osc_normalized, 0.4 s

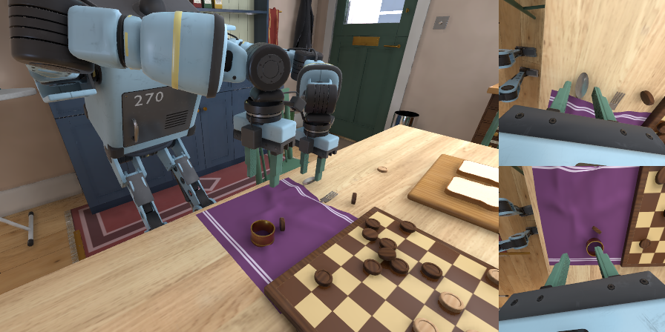R 587 -48 128, 0 1 -100, 100 8 0, 48. L 565 178 32, 0 1 -100, 100 -10 0, 40. Base. Camera 882 -373 388, -63 61 -48, 70 71 -1

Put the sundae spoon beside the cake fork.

[0.210, 0.095, -0.326, -0.001, 0.017, -0.912, 0.12, -0.004, 0.003, -0.131, 0.000, 0.000, 0.000, 0.27, 0.000, 0.000, 0.000]
